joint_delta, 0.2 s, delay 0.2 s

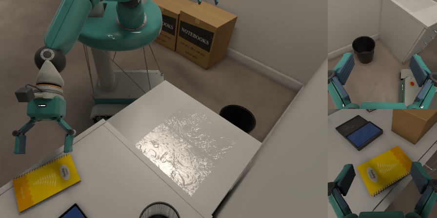R joints 107 40 56 76 18 101, -90 -957 880, 2 -87 -50, -100 -2 0, 96. L joints 13 43 108 63 54 36, 502 73 806, 12 -91 -40, -99 -16 6, 96. Torso joints 428. Camera 158 -1211 1337, 6 65 -76, 100 -4 5

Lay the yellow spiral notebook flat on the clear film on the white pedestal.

R491534459471494531479 L499500500500499500500
